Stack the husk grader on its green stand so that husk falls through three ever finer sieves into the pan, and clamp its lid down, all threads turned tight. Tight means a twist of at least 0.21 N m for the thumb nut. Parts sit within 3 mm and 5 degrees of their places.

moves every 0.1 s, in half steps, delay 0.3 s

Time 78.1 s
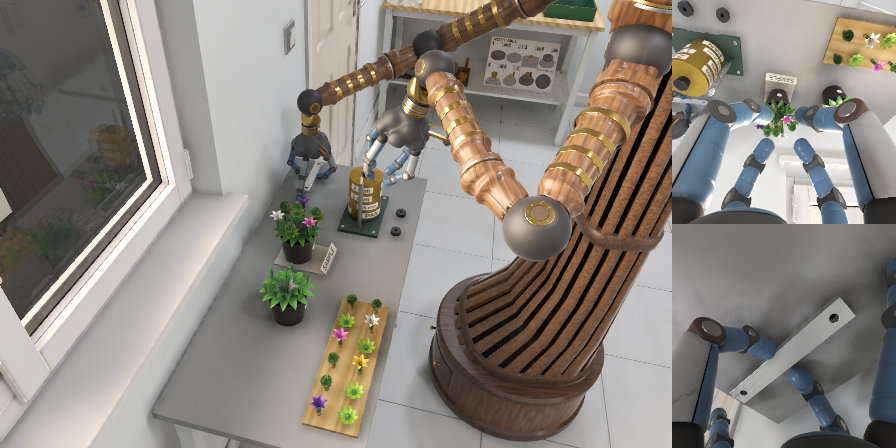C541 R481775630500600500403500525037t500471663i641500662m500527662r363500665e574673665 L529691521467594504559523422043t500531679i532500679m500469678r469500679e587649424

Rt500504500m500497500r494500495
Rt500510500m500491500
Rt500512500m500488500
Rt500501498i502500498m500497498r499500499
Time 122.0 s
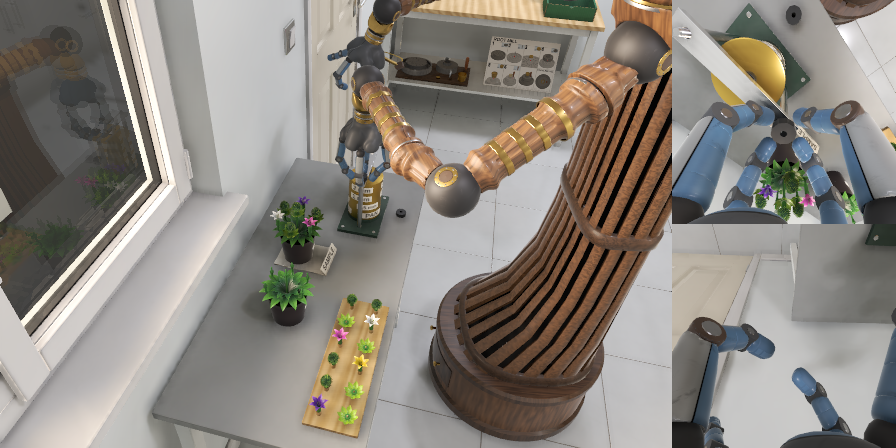C541 R512706658466594507421475445036t500472663i646500657m500528662r354500657e611636726 L520724563500600501600500490037t500528679i529500679m500472679r471500679e561663467

L502500499498396501500
L502500499500396502500e527546532
L502498499500396502500
L502498499500396500500t500496500i495500500m500505500r505500500e527540534
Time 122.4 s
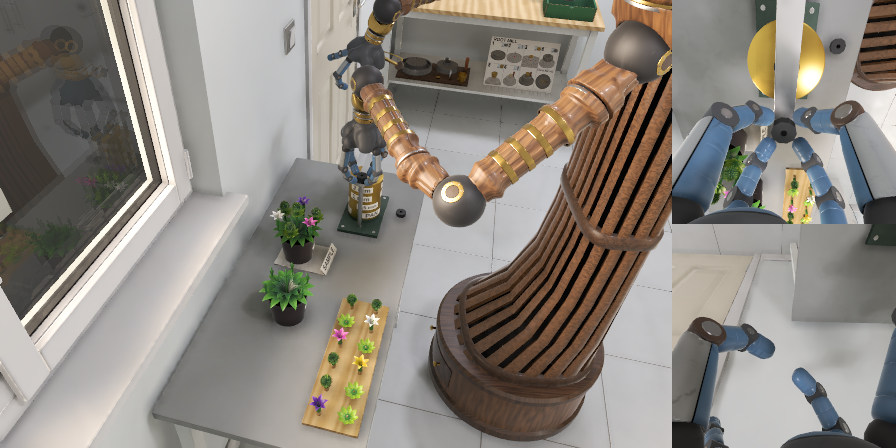C541 R512706658466594507421475445036t500472663i646500657m500528662r354500657e611636726 L520724563500600500571500571037t500528679i529500679m500472679r471500679e568677474

L502500499500396500500t500495500i494500500m500506500r506500500
L502500499500412502500t500495500i494500500m500506500r506500500e521532532
L504500499500452502500t500495500i494500500m500506500r506500500
Lt500498499i496500498m500504498r504500498
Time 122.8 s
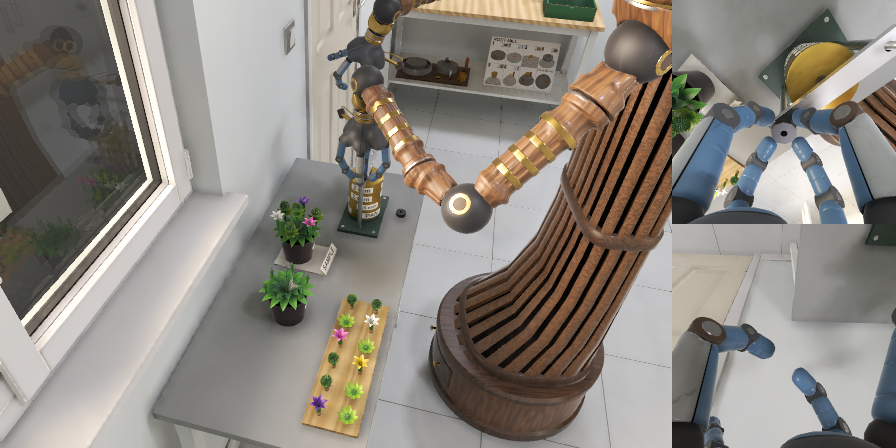C541 R512706658466594507421475445036t500472663i646500657m500528662r354500657e611636726 L520724563500600501509499600033t500526679i527500679m500474679r473500679e573684479

Lt500494496i489500494m499511494r510500494
Lt500491495i486500492m499514492r513501493
L500498498500516500500i487500493m499513493r512500494
L502498499500556500500t500492496e478474482
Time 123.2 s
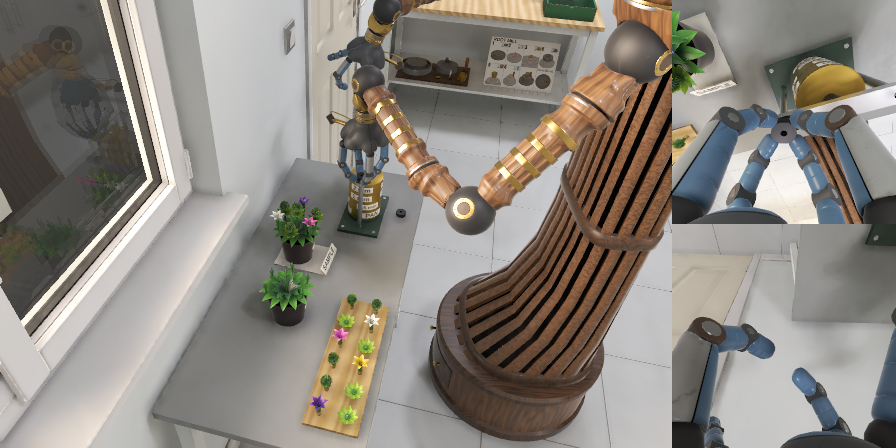C541 R512706658466594507421475445036t500472663i646500657m500528662r354500657e611636726 L520724563500600500478499597027t500524679i523500679m501477679r477500679e577689483

L502498499500588500500i487501493m500513493r513499493
L502498499500600500500t500491495i485502492m500515492r514499492e467454469
L502496499500602500500t500490494i484502491m500517491r516499491
L502496499500602500500t500489494i483502491m500518490r517499491e468450471
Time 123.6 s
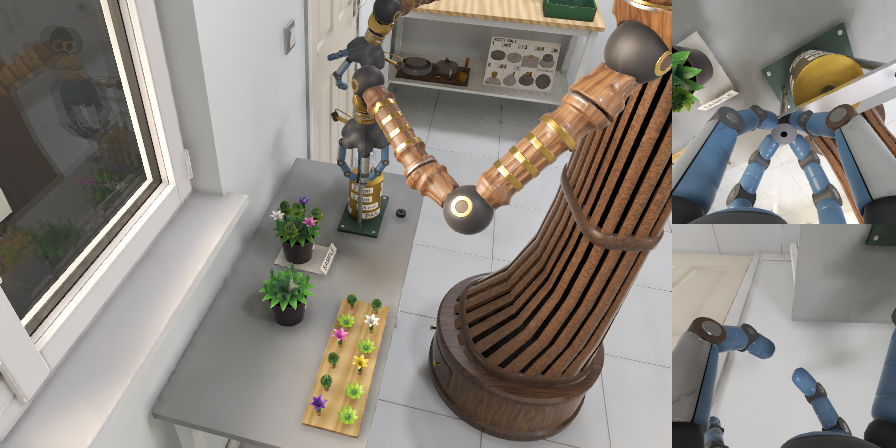C541 R512706658466594507421475445036t500472663i646500657m500528662r354500657e611636726 L520724563500600500515500599026t500523678i523499679m500478679r477500679e573685479

L502496499500602500500
L503496497502602499500e469450476
L503496497502602499500
L502496499500602500500
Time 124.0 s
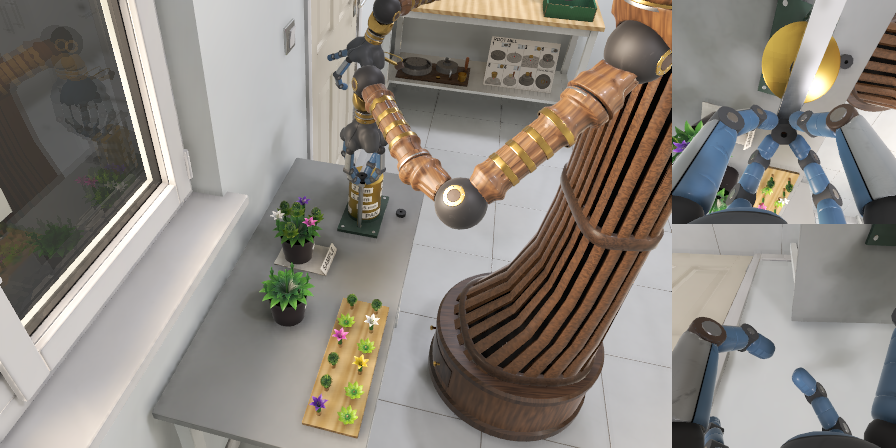C541 R512706658466594507421475445036t500472663i646500657m500528662r354500657e611636726 L520724564499600499580501560025t500523678i522499679m500478679r477500678e567674473

L502496499500602500500e472450487
L502496499500602498500
L502496499500602498500e476452488
L503496497500600500500
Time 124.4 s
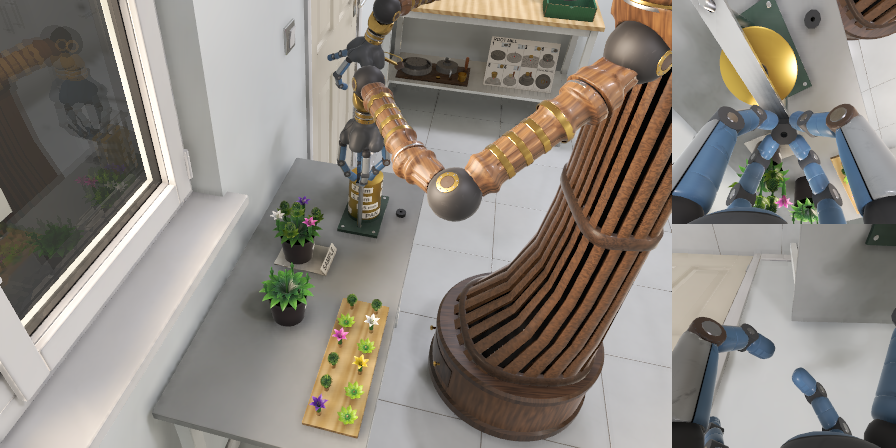C541 R512706658466594507421475445036t500472663i646500657m500528662r354500657e611636726 L520724564499600500599501487025t500523678i522499679m500478679r477500678e561664468

L503496497500600500500e479454493
L503496497500600500500
L503496497500598500500
L503496497500596500500e482460499
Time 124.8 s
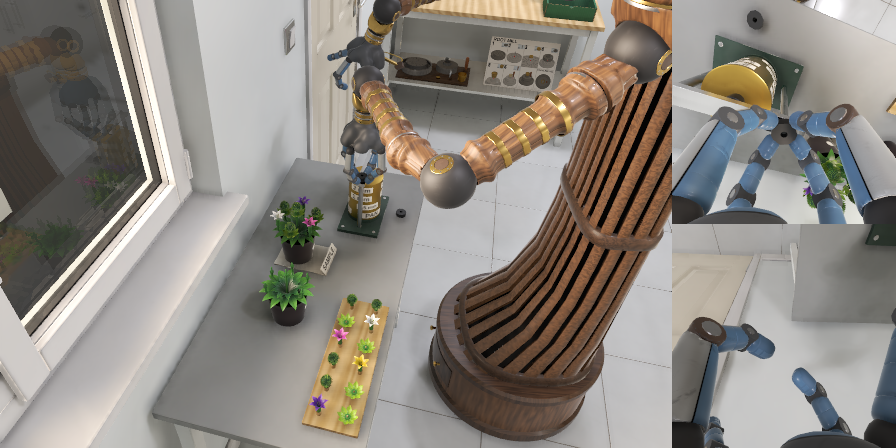C541 R512706658466594507421475445036t500472663i646500657m500528662r354500657e611636726 L520724564500600500562500422025t500523678i522499679m500478679r477500678e556654465

L502496499500596500500
L503496497500596500500i483503491m499518490r517498491
L503496497500598500500e485462502
L503496497500598500500
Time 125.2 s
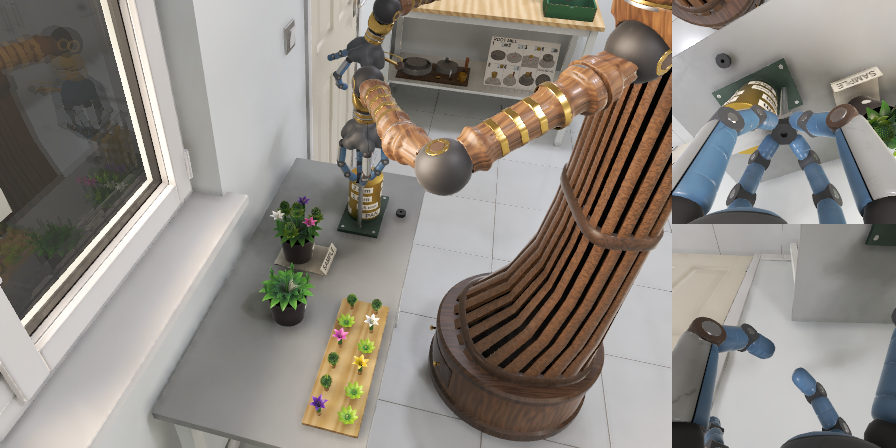C541 R512706658466594507421475445036t500472663i646500657m500528662r354500657e611636726 L520724564500600500493500400025t500523678i522499679m500478679r477500678e553645465

L503496497500596500500
L501496496500596500500e486464505
L501496496500596500500
L503496497500580500500
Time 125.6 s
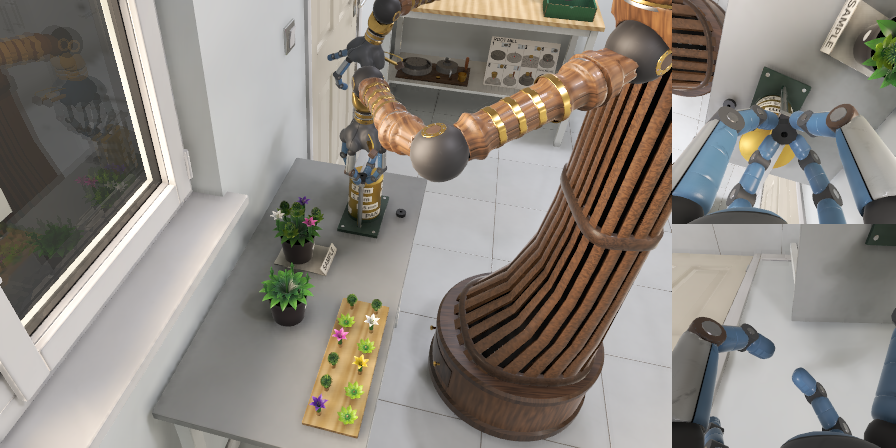C541 R512706658466594507421475445036t500472663i646500657m500528662r354500657e611636726 L520724564500600500434500425025t500523678i522499679m499478679r477500679e551639464

L502496499500558500500
L500496498500548500500i484503491m500517490r517496491
L501496496502546500500e495484503
L503496497501546502500
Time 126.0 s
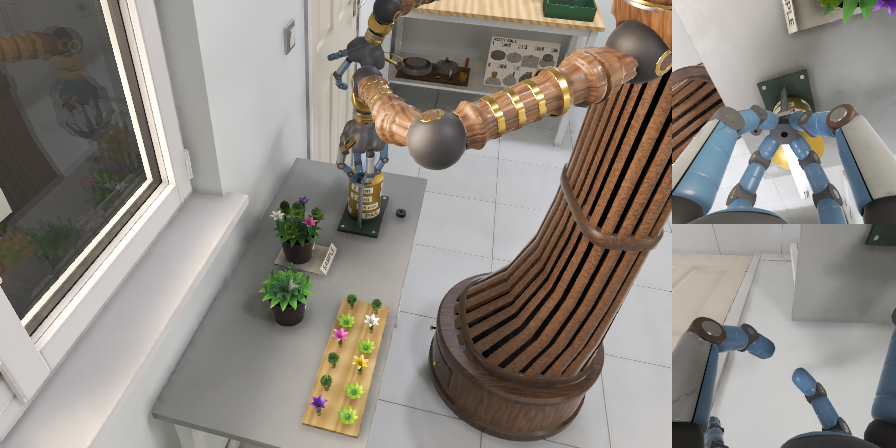C541 R512706658466594507421475445036t500472663i646500657m500528662r354500657e611636726 L520724564500600500401500484025t500523678i522499679m499478679r477501679e548632465

L502496499500546502500
L500496498500546500500
L500496498500546500500
L502496499500546500500i483505491
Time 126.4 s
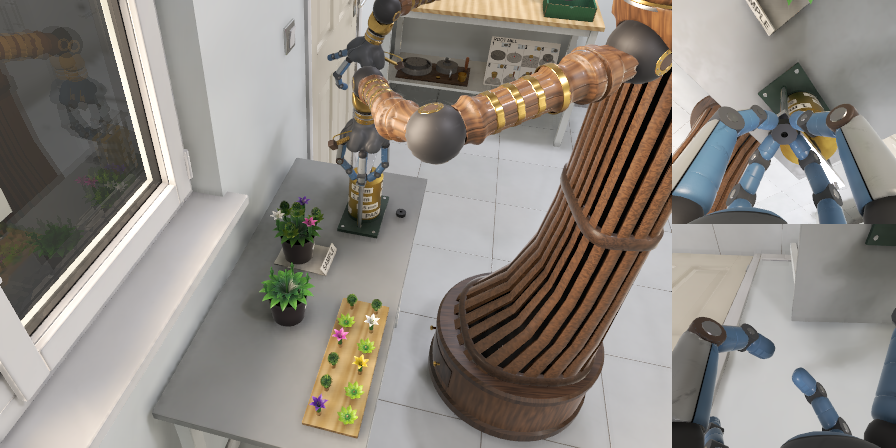C541 R512706658466594507421475445036t500472663i646500657m500528662r354500657e611636726 L520725563500600500401500515025t500523678i522499678m499478678r477501679e548630465

L502496499500546500500e494484507
L502496499500546500500
L502496499500546500500i484507491m504517491r517493491
L502496499500548500500
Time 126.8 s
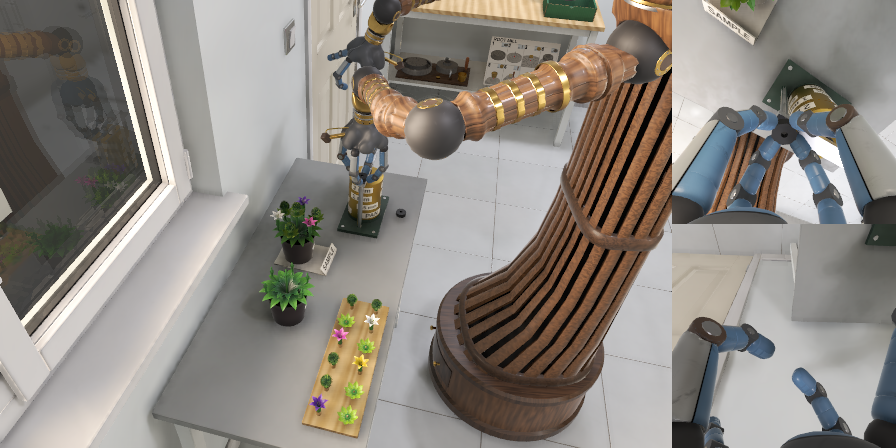C541 R512706658466594507421475445036t500472663i646500657m500528662r354500657e611636726 L520725563500600500412500547025t500523678i522498678m498478678r477501679e547628466

L502496499500548500500i484510491m507517491r518491491
L502496499500548500500e494484507
L502496499500546500500i484511491m509517491
L502496499500532500500i484506492
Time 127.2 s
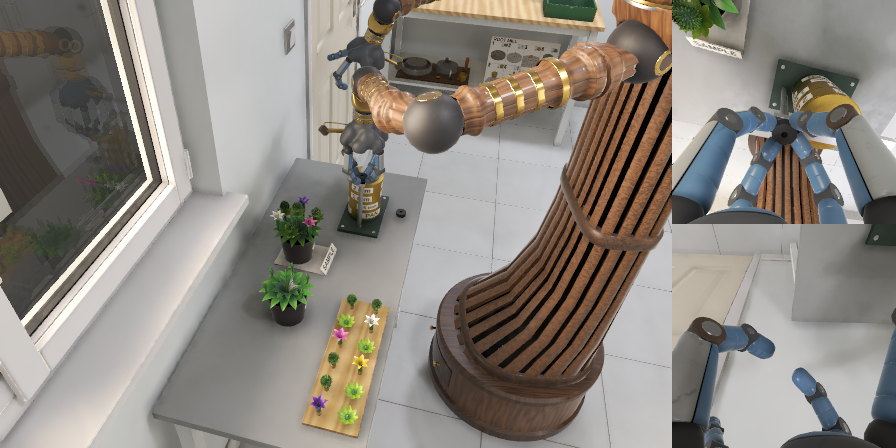C541 R512706658466594507421475445036t500472663i646500657m500528662r354500657e611636726 L520725563500600500433500575025t500523678i522496678m495478678r477501679e546625466

L503496497
Li483506491m511517491r516494491
hold
Lt500491495i485504492m509515492r513496493
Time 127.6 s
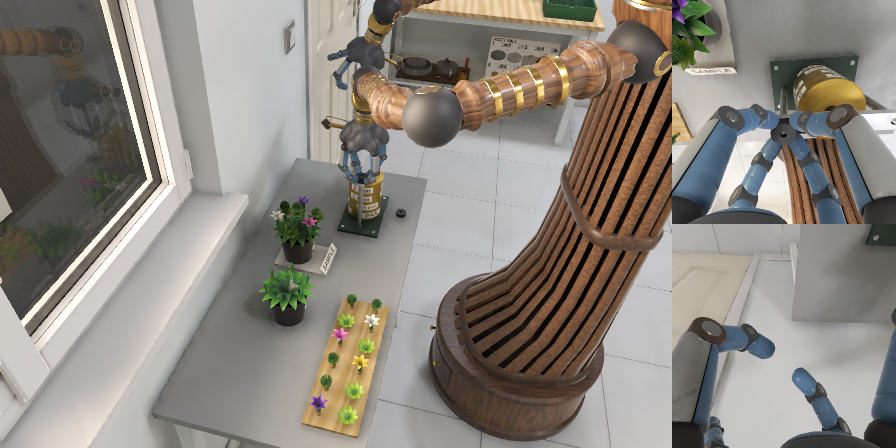C541 R512706658466594507421475445036t500472663i646500657m500528662r354500657e611636726 L520724564500600500455500589025t500523678i523500679m495478678r479500678e545622467

Lt500496498i494502497m504506497r506498497
Lt500501500i501500500m500499500r499500500
Lt500501500
Lt500501500i502501500m500498500r499499500
Lt500502500i502501500m501498500r499499500
Lt500503500i503500500m501497500r497499500
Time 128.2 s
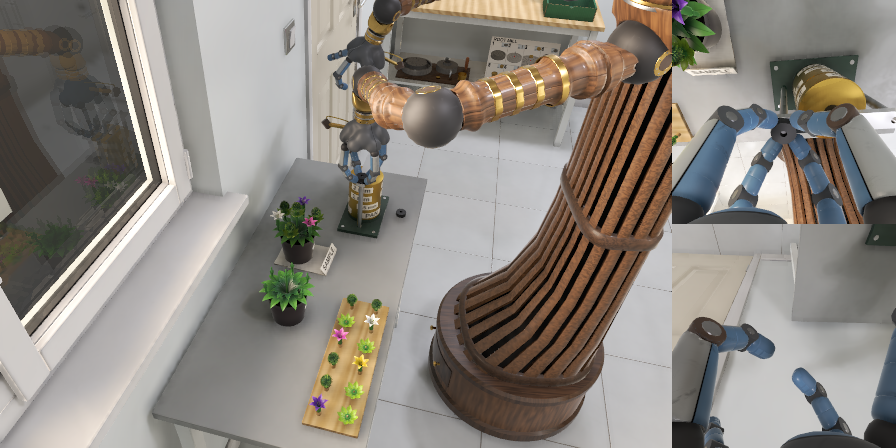C541 R512706658466594507421475445036t500472663i646500657m500528662r354500657e611636726 L520724564500600500455500589028t500525679i524500679m494477679r477501679e546622467

Lt500502499r497499499
Lt500500499r498500499
Lt500500501i502500500m502498500r498500500
Lt500501501m503498500
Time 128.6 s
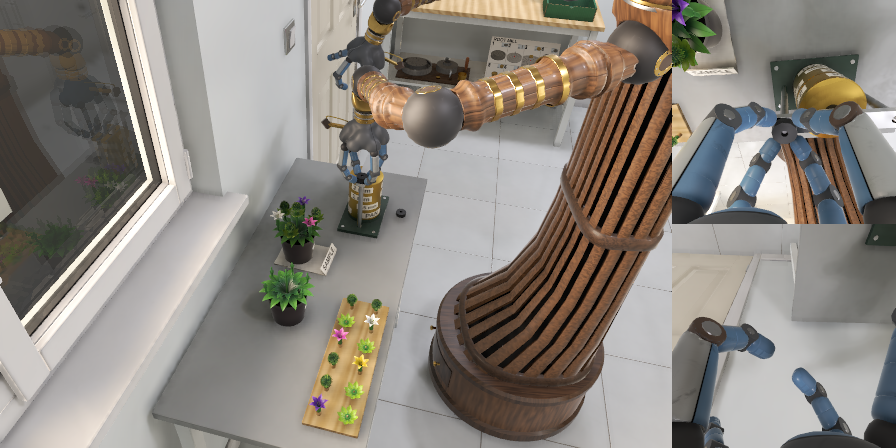C541 R512706658466594507421475445036t500472663i646500657m500528662r354500657e611636726 L520724563500600500456500590034t500528678i527500679m495474678r474500679e546622467

L502498499500496500500i501500500m503498500
L502498499500488500500m503498500r499500500
L502498499502460500500
L502498499502426500500e505520497
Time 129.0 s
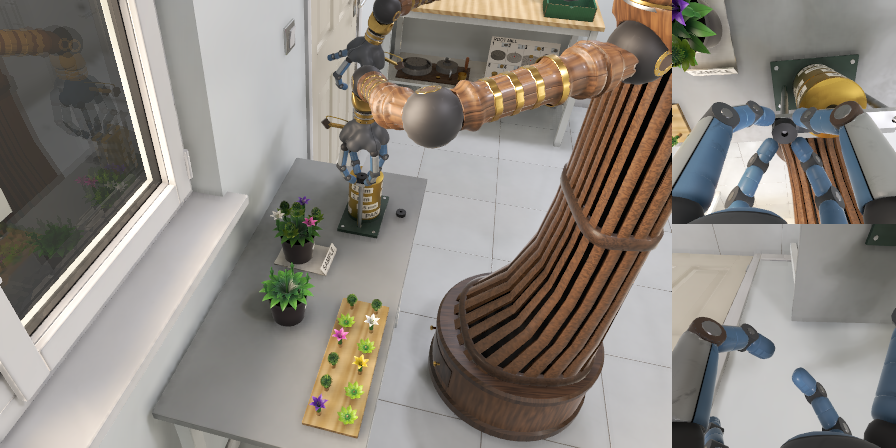C541 R512706658466594507421475445036t500472663i646500657m500528662r354500657e611636726 L520724563500600500455500589036t500528679i529500679m498472678r472500679e546622467

L503498497500408500500
L503498497500404500500
L500500498500404500500e504524501
L502500499500404500500
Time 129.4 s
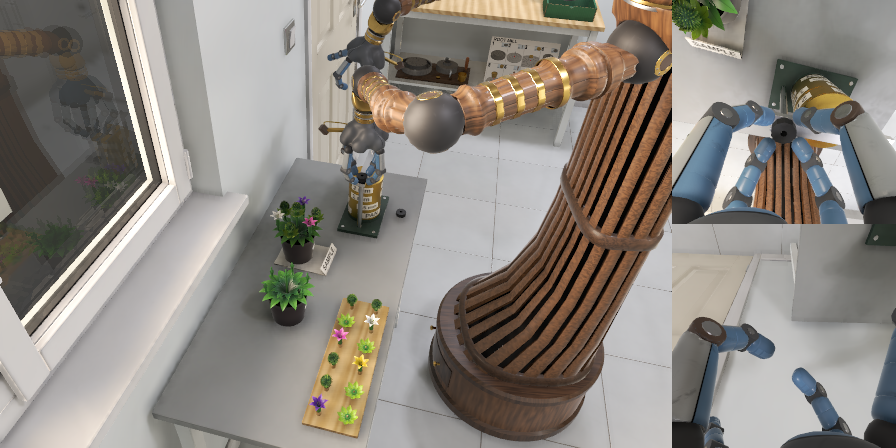C541 R512706658466594507421475445036t500472663i646500657m500528662r354500657e611636726 L520724564500600501424500565038t500529679i529500679m500471678r472500678e546624466

L502498499500406500500
L503498497500406500500e505526503
L503500497500404500500
L502498499500404500500
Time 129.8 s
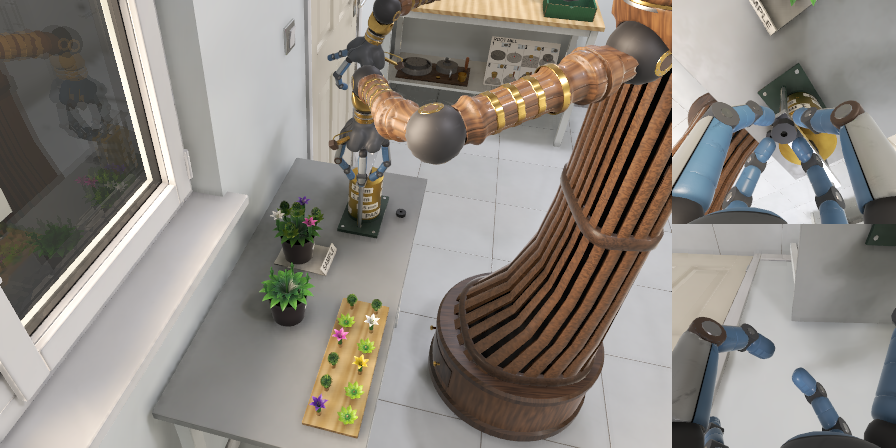C541 R512706658466594507421475445036t500472663i646500657m500528662r354500657e611636726 L520724564500600501400500498038t500529679i529500679m500471678r472500678e548630465

L502500499500406500500e507530506
L500500498500406500500
L500498498500404500500
L503500497500402500500e511536505
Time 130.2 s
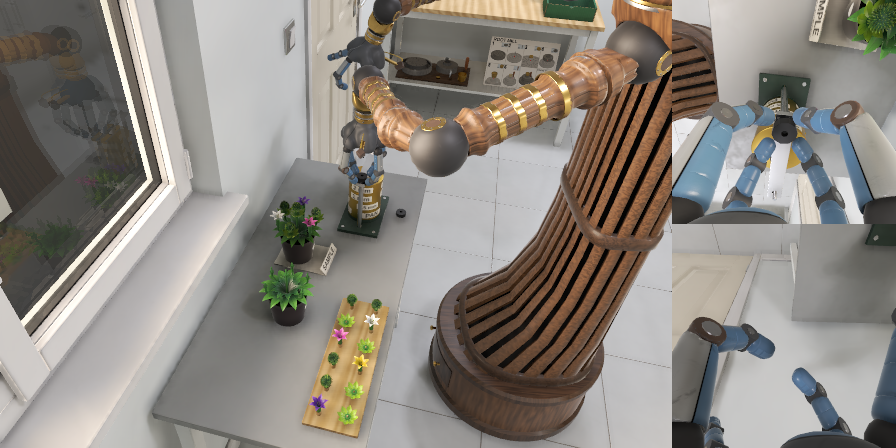C541 R512706658466594507421475445036t500472663i646500657m500528662r354500657e611636726 L520724563500600500433500426038t500529679i529500679m500471678r472500678e550638464

L502498499500402500500
L502500499500402500500
L502500499500400500500e513538507
L502500499500400500500
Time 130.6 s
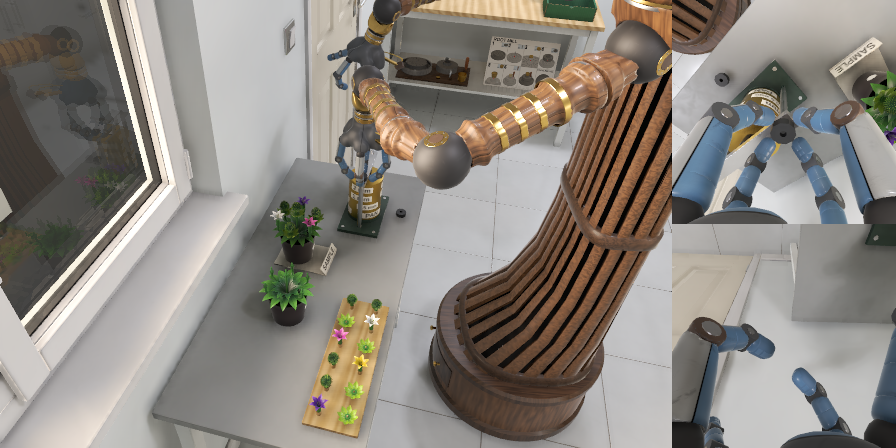C541 R512706658466594507421475445036t500472663i646500657m500528662r354500657e611636726 L520724563500600500500500400038t500529679i529500679m500471678r472500678e553645464

L502498499500400500500
L502498499500400500500e515542512
L502498499500402500500
L502498499500402500500e519542513
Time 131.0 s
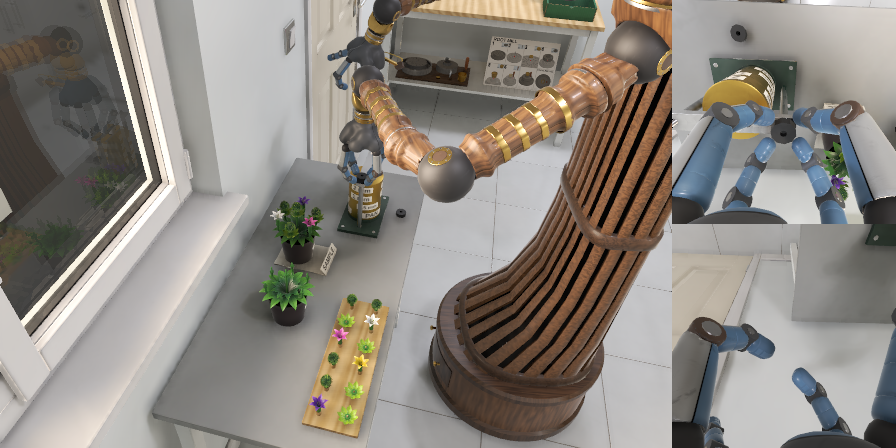C541 R512706658466594507421475445036t500472663i646500657m500528662r354500657e611636726 L520724563500600500562500422038t500529679i529500679m500471678r472500678e556652465

L502500499500400500500
L502500499500400500500e520542518
L502500499500398502500
L503498497500396502500e523546524
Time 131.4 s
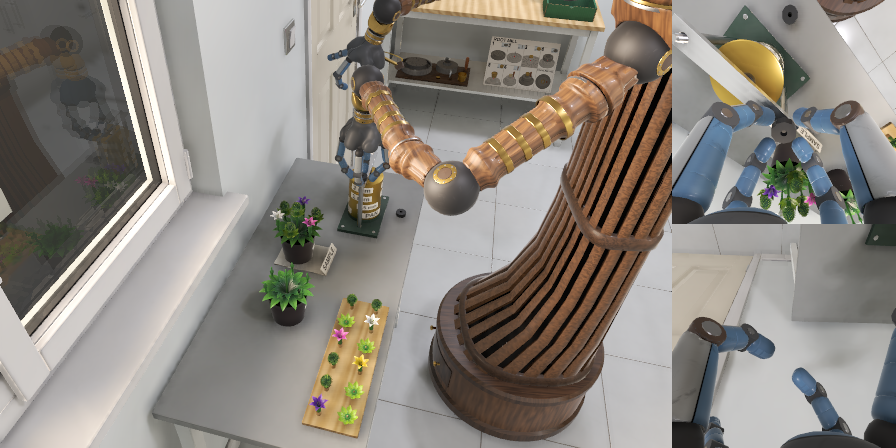C541 R512706658466594507421475445036t500472663i646500657m500528662r354500657e611636726 L520724563500600501599500486038t500529679i529500679m500471678r472500678e560662467

L502500499500396500500
L502500499500396500500e526544529
L502500499500394500500
L502498499500394500500t500497500i497500500m500503500r503500500e527542534
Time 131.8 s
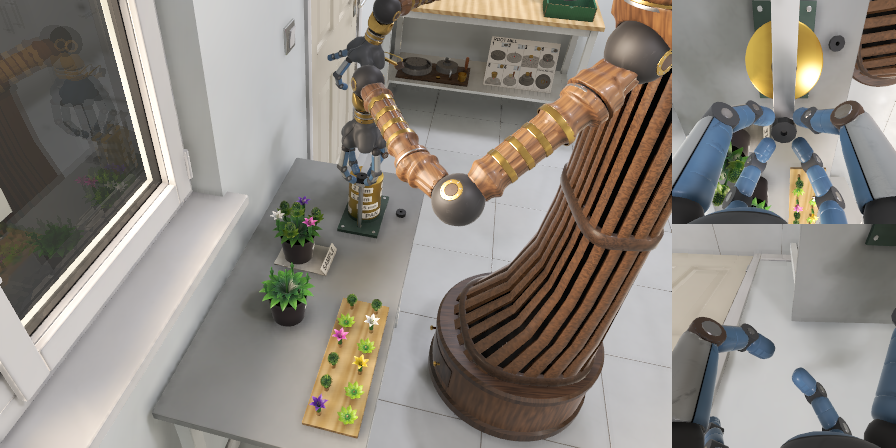C541 R512706658466594507421475445036t500472663i646500657m500528662r354500657e611636726 L520724563500600501574500567038t500529679i529500679m500471678r472500678e567675472

L502500499500396500500t500495500i495500500m500508500r508500500
L502500499498406501500t500495500i495500500m500510500r506500500e522534535
L504500499498444501500t500495500i494500500m500505500r505500500
Lt500499499i499500499m500501499r501501499
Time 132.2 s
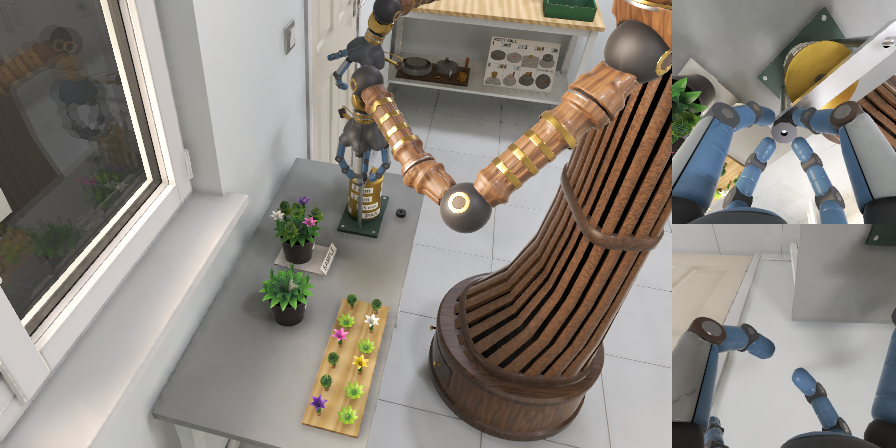C541 R512706658466594507421475445036t500472663i646500657m500528662r354500657e611636726 L520724563500600501503499600032t500526679i526500679m500474679r474500679e574685479

Lt500495497i492499496m499507496r508502496
Lt500491495i486499493m499514493r514502493
L500498498500504500500t500487493i481499490m499518490r519502490
L500498498500522500500t500488494
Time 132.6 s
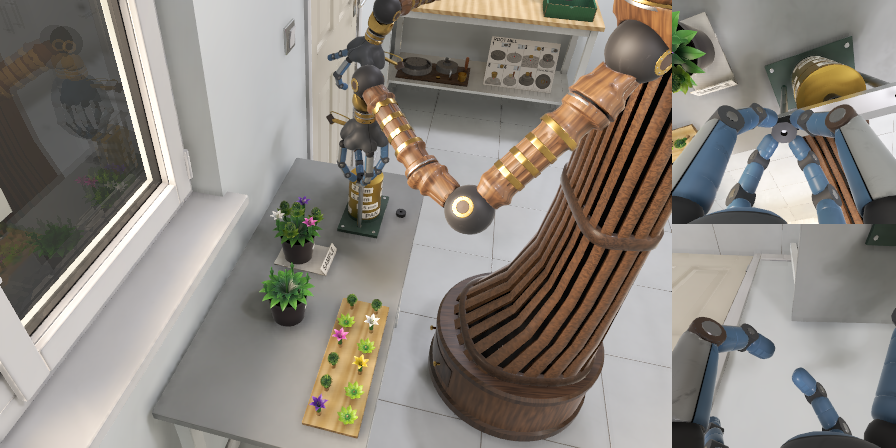C541 R512706658466594507421475445036t500472663i646500657m500528662r354500657e611636726 L520724563500600500478500598027t500524679i524500679m501477679r476499679e576687482

L502498499500542500500i483500491
L502496499500550500500e480476480
L502496499502552500500t500492496i489502494m503511494r512499494e469458469
L502496499502552500500t500491496i488504494m505513494r515497493e459438459
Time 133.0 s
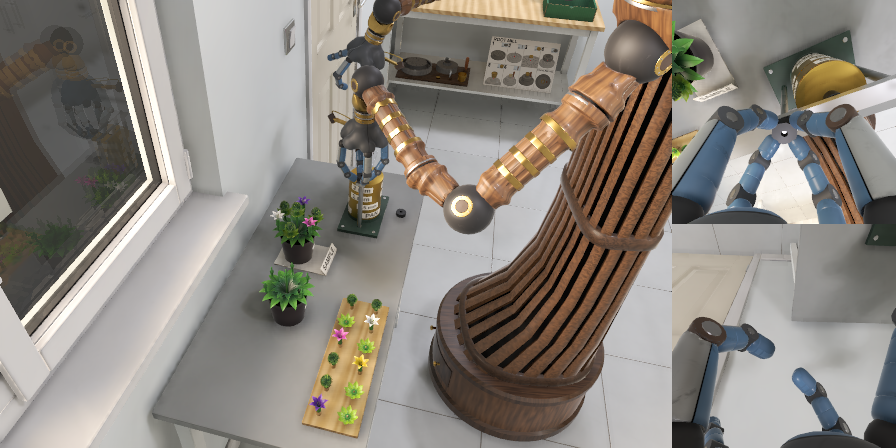C541 R512706658466594507421475445036t500472663i646500657m500528662r354500657e611636726 L520724563500600500494500600025t500523678i523498678m498478678r477500679e575686481

L503496497500552500500t500490495i487506493m508515492r516495492e453426457
L501496496500550500500t500489494i484508492m509517491r517493491e450420460
L499496498502546500500i483510491m511517491r515491492e462434472
L499496498502536499500i483513491m512516491r514489492
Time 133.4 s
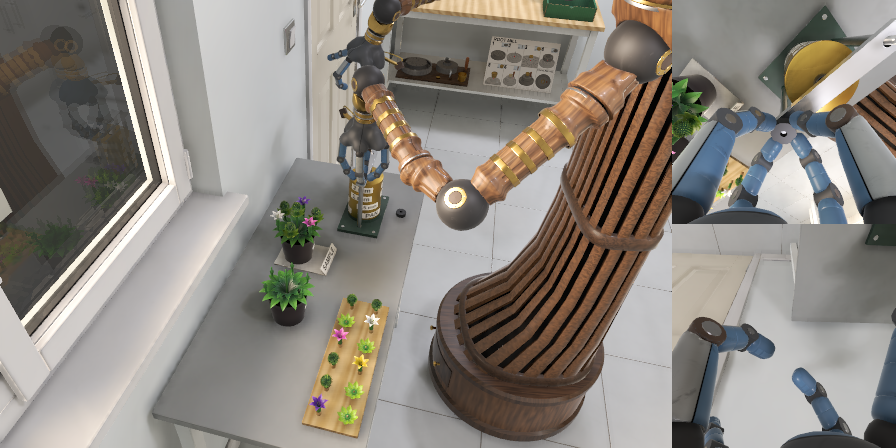C541 R512706658466594507421475445036t500472663i646500657m500528662r354500657e611636726 L520724563500600500532501595024t500522678i523495678m494478678r479504678e567674472

L500496498502526499500i484514491m514516491r514488492
L502498499500500500500i483515491m515516491r514487492
Lt499489494m516516491r514486492
hold
